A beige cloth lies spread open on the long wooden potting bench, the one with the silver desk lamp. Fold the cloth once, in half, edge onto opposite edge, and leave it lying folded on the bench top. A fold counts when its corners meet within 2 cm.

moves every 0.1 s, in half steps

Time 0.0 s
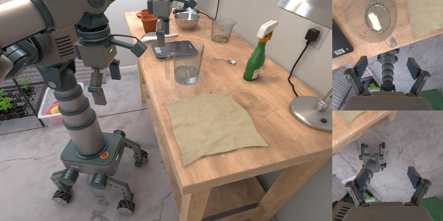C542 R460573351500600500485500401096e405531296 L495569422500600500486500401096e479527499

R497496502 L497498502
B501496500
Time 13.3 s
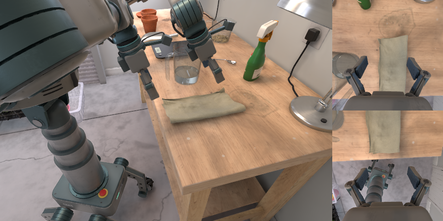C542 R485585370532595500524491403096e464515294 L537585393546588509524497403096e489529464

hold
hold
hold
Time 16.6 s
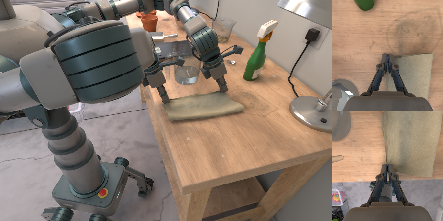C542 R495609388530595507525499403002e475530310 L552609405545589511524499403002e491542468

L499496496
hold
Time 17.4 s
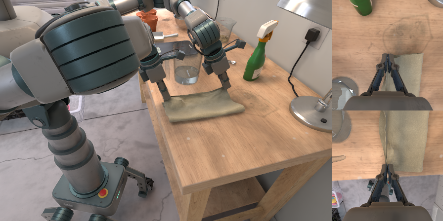C542 R496603386532595501524493403002e473527310 L553602402546588507524495403002e491540468

R499470478485500496500 L507468478489502495500e500496497
R500496483485500496500 L509496479489500495500e505508494
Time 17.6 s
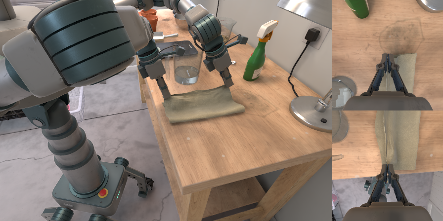C542 R496600384533594496524487404002e472524311 L554600400548588503524490403002e490539468

R498514494488500496500 L505516489490500497500
R497518502493500497500 L498518501
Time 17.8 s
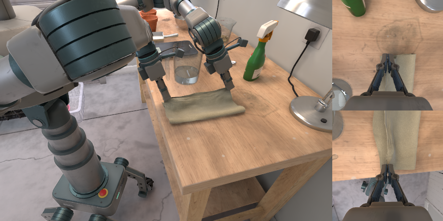C542 R496603384534594492524483404002e472523314 L554603399548588501524487404002e491540468

R497510502496500498500 L496510505497500500500
L496500501
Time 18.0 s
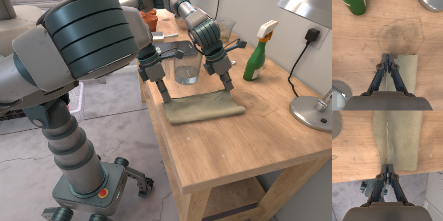C542 R496604384534593491524482405002e472524315 L554604400548588500524487404002e491541469

hold
hold
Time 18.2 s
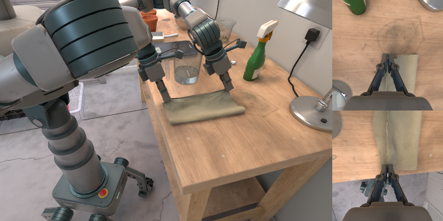C542 R496604384534593491524482405002e472524315 L554603400548588500524487404002e491541469

hold
R499508506 L498508504
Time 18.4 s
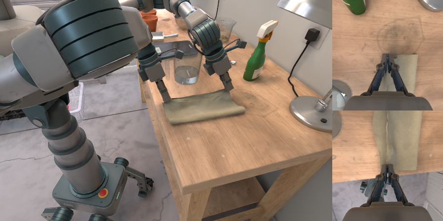C542 R496604384534593491524482405002e472524315 L554604400548588500524487404002e491541469

R500520510 L497518510
R501522512 L495520511
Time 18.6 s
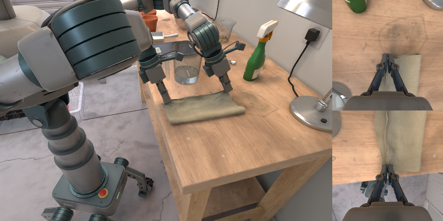C542 R496607385534594491524482405002e473525317 L554606401548588500524487404002e490542470

R500516507 L496516508
R498506504
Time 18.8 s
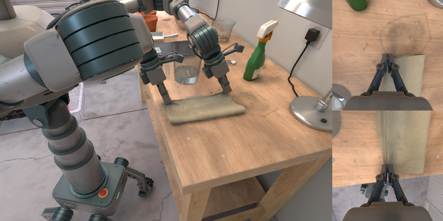C542 R496608386534594491524482405002e474527318 L554608402548588500524487404002e490543471

R497498500500500500520 L497498500500500500520
hold
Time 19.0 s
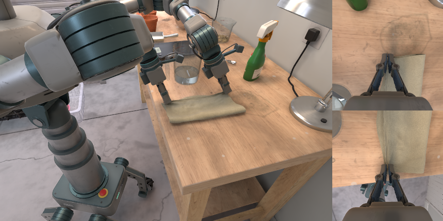C542 R496608387534594491524482405009e474527319 L554608402548588500524487404006e490544471

hold
hold
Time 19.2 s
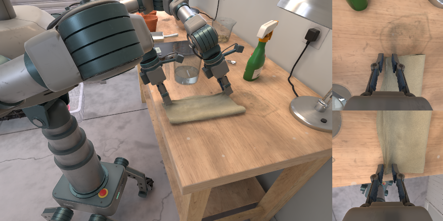C542 R496608387534594491524482405023e474527319 L554608402548588500524487404022e490544471

hold
hold
R499492498 L498492497
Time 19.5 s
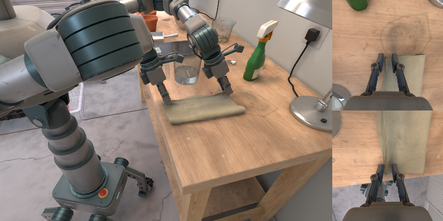C542 R496608386534594491524482405023e474527319 L554608402548588500524487404022e490544471

R498480497503500500500 L496478498
R495464496506500501500 L496464498503500500500
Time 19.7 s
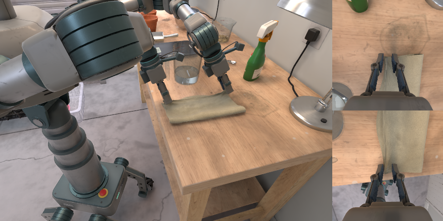C542 R496606386534594492524483404023e473526318 L554606402548588500524487404022e490543471

R490444493508500501500 L491444491506500501500
R485428486510500503540 L484428484508500501540
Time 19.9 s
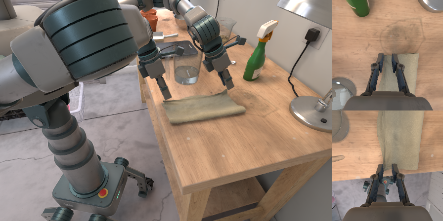C542 R495599386533594495524486404023e472524314 L553599401548588502524489404022e490540470

R477424475510500503540 L475422476510500500540
R470430468511500502540 L471428469508500501540
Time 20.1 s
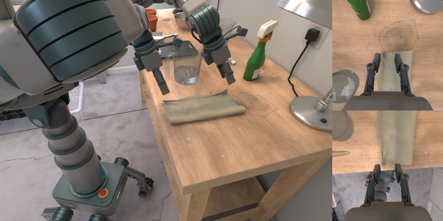C542 R493591383532595499524491403047e470520309 L550591398547588505524493403047e490536468

R472450471510500503540e480480455 L473450473507500503540
R480470480505500504539 L479470478506500501540e501476477
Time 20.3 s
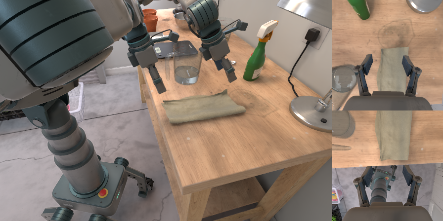C542 R490586380532595502524494403085e467518303 L547586395547588507524495403084e490533465

R490484490 L487486489e499484488
L496492498e501496494
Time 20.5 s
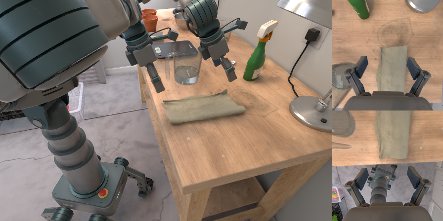C542 R489585379531595503525495403096e466516301 L546585395547588508524496403096e489530464

Le503506498
hold
